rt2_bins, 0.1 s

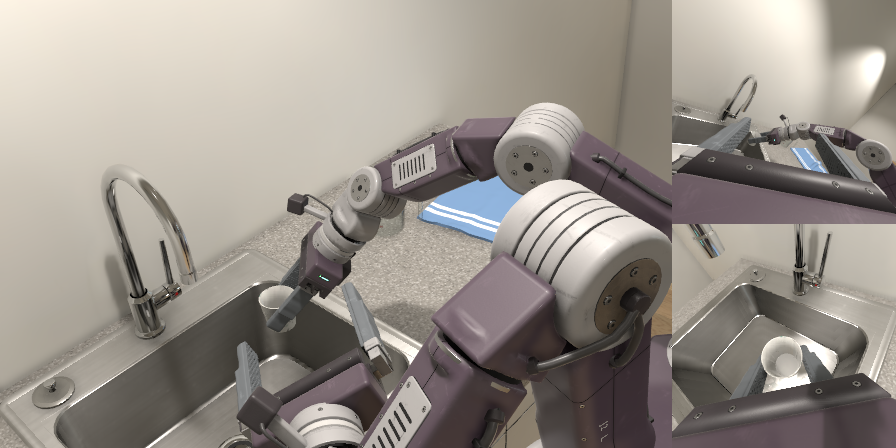R 643 55 99, 47 45 -76, 70 -71 0, 54. L 337 245 368, 82 -57 -7, -50 -78 38, 110. Camera -126 586 874, 62 -54 -56, -71 -70 -10

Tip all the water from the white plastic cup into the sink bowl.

0 128 128 128 128 127 129 139 128 128 128 128 128 128 0
